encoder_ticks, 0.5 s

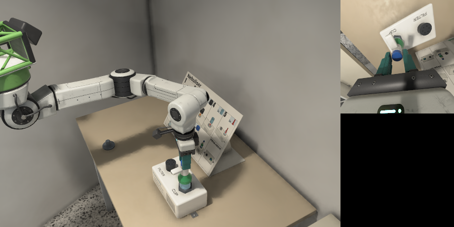R joints 7 83 81 82 -81 -98 -55, 673 -410 981, 0 0 -100, 55 84 0, 33. Torso joints 401. Base. Camera 120 -950 1758, 55 59 -59, 71 -70 -5
2131,2993,2964,2986,1121,928,1417,33,401,0,0,2048

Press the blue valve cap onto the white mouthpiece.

2132,3012,2944,2990,1104,905,1412,70,400,0,0,2048
